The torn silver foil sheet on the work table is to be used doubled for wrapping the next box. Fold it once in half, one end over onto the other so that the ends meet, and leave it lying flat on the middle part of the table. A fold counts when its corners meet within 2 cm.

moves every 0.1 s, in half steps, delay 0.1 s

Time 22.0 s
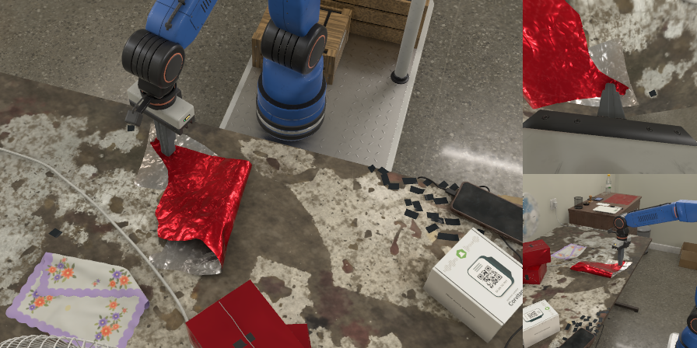C556 R450794462498600501419498558000

hold
hold
R494500506501500502518
R487500510501500502538
R483498514
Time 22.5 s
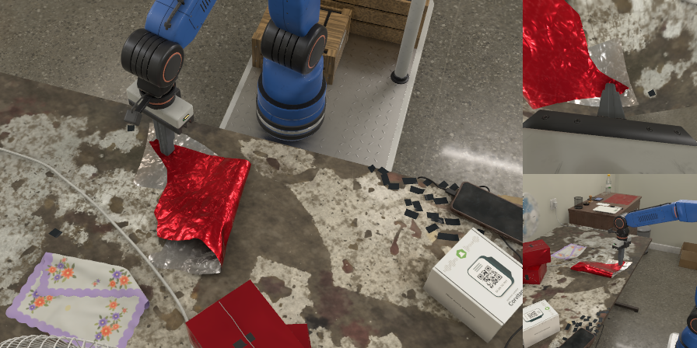C556 R449794462498600501419498558000

R481498515500500500540
R483500514500500500540
R483500514500500500538
R481498515
R483496514
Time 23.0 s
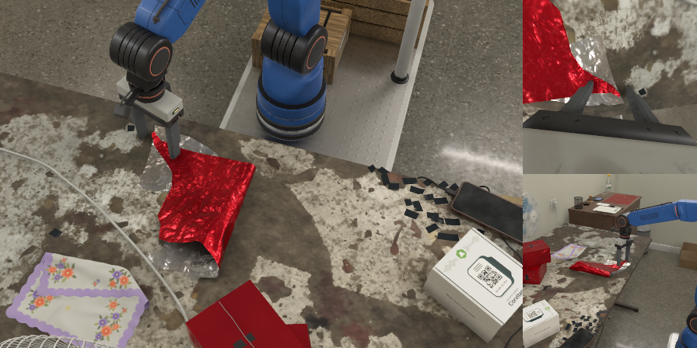C556 R444793466499600501419499558078

R489488509
R496474505499500503506
R498456504
R499448505501500502500
R499464503
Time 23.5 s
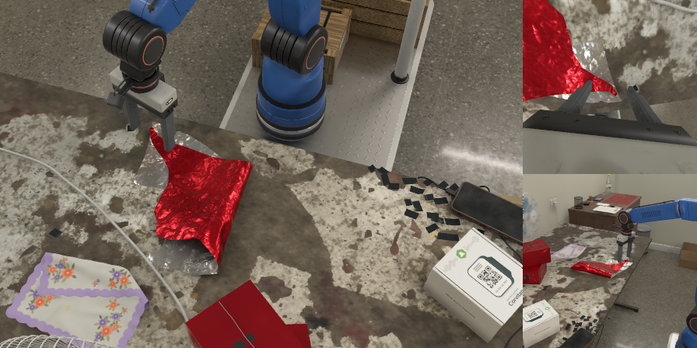C556 R441787468498600501419498558084

hold
R503496501
hold
hold
R511486491500508500500
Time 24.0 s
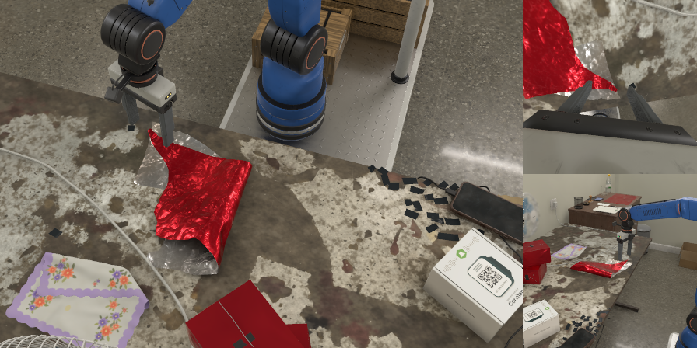C556 R441785468498600501419498558084

R523476480500516500504
R535470468500524500500
R543468459497532499510
R546468455497534499500
R547472454499534498506
